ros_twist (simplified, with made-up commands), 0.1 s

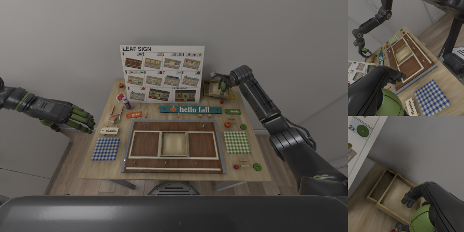R 628 -267 868, 0 1 -100, 98 -18 0, 39, tips 15 20 124, 23 75 126, 6 74 125, -10 40 66, -21 39 60. L 317 362 990, 0 0 -100, 1 100 0, 96, tips 15 12 123, 21 -106 124, 4 -106 125, -13 -107 122, -28 -104 102. Base. Head 0 56. Camera 94 1 1408, 56 0 -83, 0 -100 0

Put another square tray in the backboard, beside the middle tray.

right_twist: {linear: {x: -0.001, y: -0.002, z: -0.005}, angular: {x: 0.00, y: 0.00, z: 0.00}}
right_gripper: {position: 0.037}
right_thumb: {thumb_x: 0.000, thumb_y: 0.020, thumb_z: -0.005}
right_index: {index_x: 0.000, index_y: -0.010, index_z: -0.005}
right_middle: {middle_x: 0.000, middle_y: 0.000, middle_z: 0.000}
right_ring: {ring_x: 0.000, ring_y: 0.000, ring_z: 0.000}
right_little: {little_x: 0.000, little_y: 0.000, little_z: 0.000}
left_twist: {linear: {x: 0.000, y: 0.000, z: 0.000}, angular: {x: 0.00, y: 0.00, z: 0.00}}
left_gripper: {position: 0.096}
left_thumb: {thumb_x: 0.000, thumb_y: 0.000, thumb_z: 0.000}
left_index: {index_x: 0.000, index_y: 0.000, index_z: 0.000}
left_middle: {middle_x: 0.000, middle_y: 0.000, middle_z: 0.000}
left_ring: {ring_x: 0.000, ring_y: 0.000, ring_z: 0.000}
left_little: {little_x: 0.000, little_y: 0.000, little_z: 0.000}
cmd_vel: {linear: {x: 0.000, y: 0.000}, angular: {z: 0.00}}
head: {pan: 0.00, tilt: 0.00}
